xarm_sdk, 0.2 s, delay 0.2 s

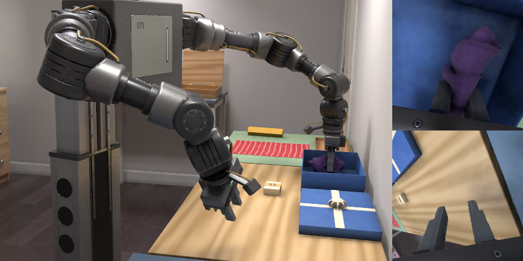R 514 -276 119, 0 64 -77, 0 -77 -64, 30. L 535 515 26, 0 0 -100, -27 96 0, 16. Base. Camera 957 -1305 523, -45 87 -20, 89 47 1
right.set_servo_cartesian([513.6, -275.6, 119.4, -140.1, -0.1, 0.0])
right.set_gripper_position(234)
left.set_servo_cartesian([534.6, 514.7, 26.0, 180.0, 0.0, -164.2])
left.set_gripper_position(123)
base.move(0.0, 0.0, 0.0)

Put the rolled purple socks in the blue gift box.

right.set_servo_cartesian([513.5, -275.5, 119.4, -140.1, -0.1, 0.0])
left.set_servo_cartesian([530.6, 527.0, 24.6, 180.0, -0.1, -164.2])
left.set_gripper_position(432)
